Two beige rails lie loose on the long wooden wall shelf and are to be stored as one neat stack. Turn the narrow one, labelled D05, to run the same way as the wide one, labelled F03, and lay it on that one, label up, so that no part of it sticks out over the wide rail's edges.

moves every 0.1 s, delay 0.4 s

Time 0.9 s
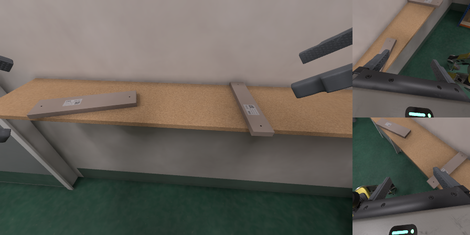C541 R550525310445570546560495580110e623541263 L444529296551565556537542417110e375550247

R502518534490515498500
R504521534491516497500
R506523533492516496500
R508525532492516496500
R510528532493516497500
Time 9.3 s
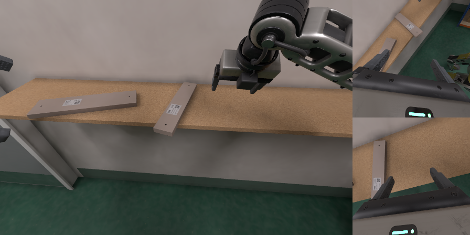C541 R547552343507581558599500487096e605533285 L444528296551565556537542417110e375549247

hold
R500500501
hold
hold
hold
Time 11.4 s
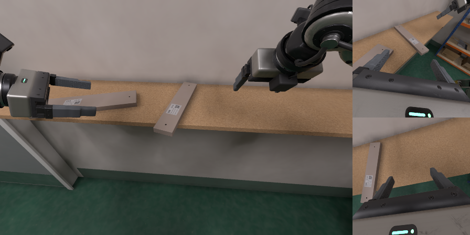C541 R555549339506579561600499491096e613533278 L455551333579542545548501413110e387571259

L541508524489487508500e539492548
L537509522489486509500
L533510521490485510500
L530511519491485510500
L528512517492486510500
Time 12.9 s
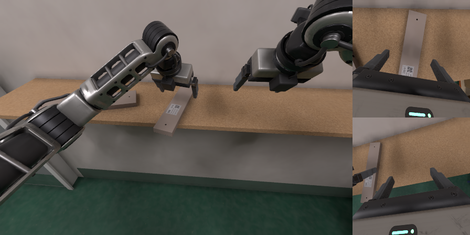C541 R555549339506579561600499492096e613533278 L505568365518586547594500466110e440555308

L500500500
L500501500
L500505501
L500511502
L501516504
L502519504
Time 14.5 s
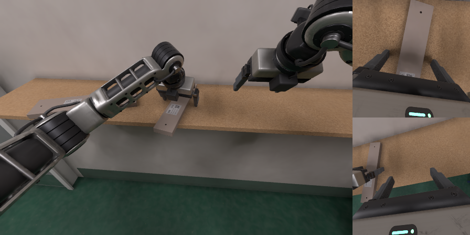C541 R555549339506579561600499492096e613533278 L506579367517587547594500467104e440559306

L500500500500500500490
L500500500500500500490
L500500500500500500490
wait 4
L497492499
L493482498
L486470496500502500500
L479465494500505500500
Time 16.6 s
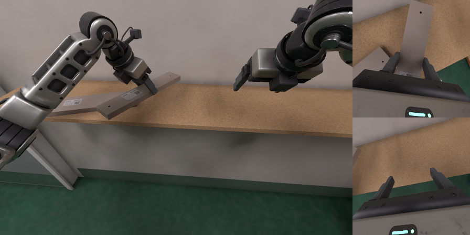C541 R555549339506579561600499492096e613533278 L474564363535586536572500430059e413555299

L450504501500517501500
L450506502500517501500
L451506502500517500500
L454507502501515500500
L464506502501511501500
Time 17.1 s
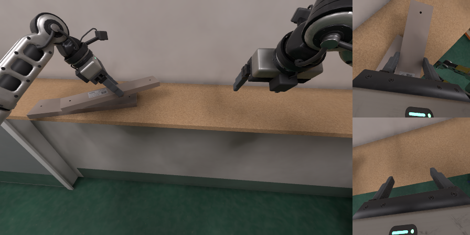C541 R555549339506579561600499492096e613533278 L448565363545586522545500411059e401553292

L476504502500508501500
L487502501500505501500
L494501501
hold
hold
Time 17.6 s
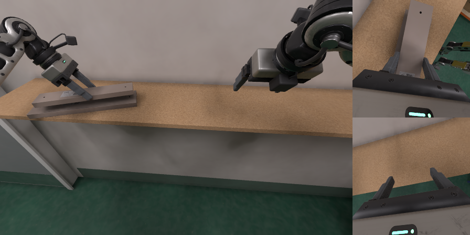C541 R555549339506579561600499492096e613533278 L426569365549586511522500402059e399548292

L500499500
hold
L500500500
L500505500
L500510499500501500500
L500511499
L500509500
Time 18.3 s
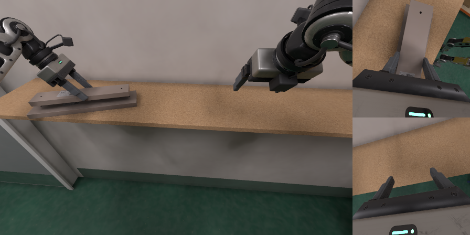C541 R555549339506579561600499492096e613533278 L425569365549587510520500402059e399547292

L500505500
hold
hold
L500501500500500500536
hold
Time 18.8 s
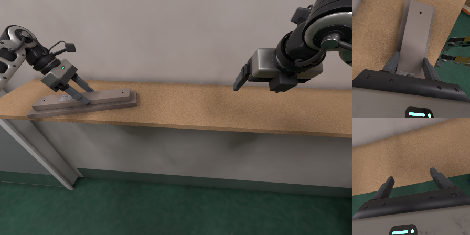C541 R555549339506579561600499492096e613533278 L425574365549587510519500402059e398549291

hold
hold
L500498499
L499491499
L497482499e502495503
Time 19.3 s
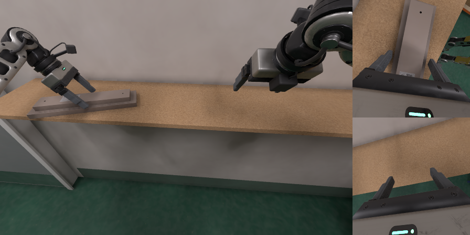C541 R555549339506579561600499492096e613533278 L425574365549587510519500402095e398550291

L495472495500497500500e497491500
L493464489500493500500e487486491
L491466480500488500500e478489481
L491472473500485499500
L492477472500484499500
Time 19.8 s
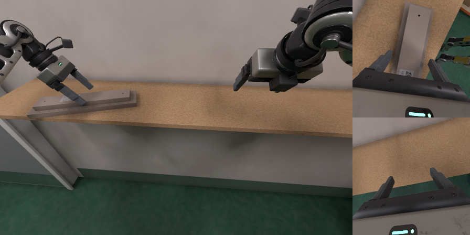C541 R555549339506579561600499492096e613533278 L424567364549587511521500402095e398547291

L493480475499485500500
L495485481499489500500
L497490487500493500500
L498496494
L499499498
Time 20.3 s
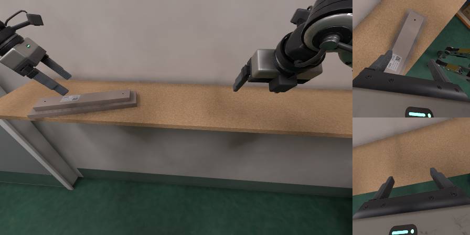C541 R555550339506579561600499492096e613533278 L419552351544587523546500411095e386544278

hold
hold
hold
hold
hold
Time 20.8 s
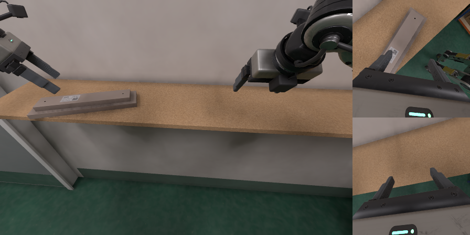C541 R555550339506579561600499492096e613533278 L418550347543587526551500414095e383543275

hold
hold
hold
hold
hold
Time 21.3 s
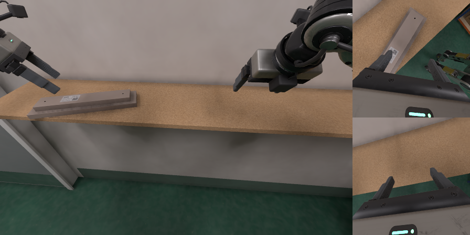C541 R555550339506579561600499492096e613533278 L418550347543587526551500414095e384543275

hold
hold
hold
hold
hold
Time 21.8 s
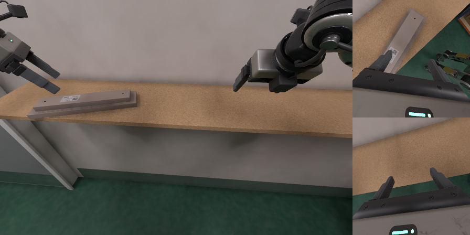C541 R555550339506579561600499492096e613533278 L418550347543587526551500414095e384543275

done
